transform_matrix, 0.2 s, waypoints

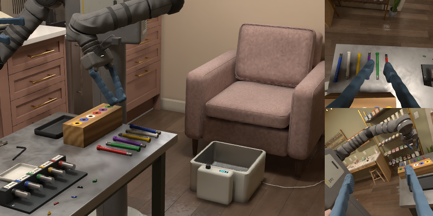R 398 -251 309, 1 100 -7, 95 -3 -32, 124. L 670 184 159, 25 49 -83, 90 -44 1, 24. Camera 2224 533 668, -94 -12 -32, -14 99 1
right matrix: 0.323 0.946 0.012 0.398 0.063 -0.034 0.997 -0.251 0.944 -0.322 -0.070 0.309; gripper: 0.124
left matrix: 0.365 0.897 0.249 0.670 0.749 -0.442 0.493 0.184 0.552 0.007 -0.834 0.159; gripper: 0.024

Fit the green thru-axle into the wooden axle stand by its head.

right matrix: 0.323 0.946 0.013 0.398 0.062 -0.034 0.998 -0.251 0.944 -0.322 -0.069 0.309
left matrix: 0.269 0.947 0.175 0.677 0.800 -0.321 0.507 0.192 0.536 0.003 -0.844 0.143
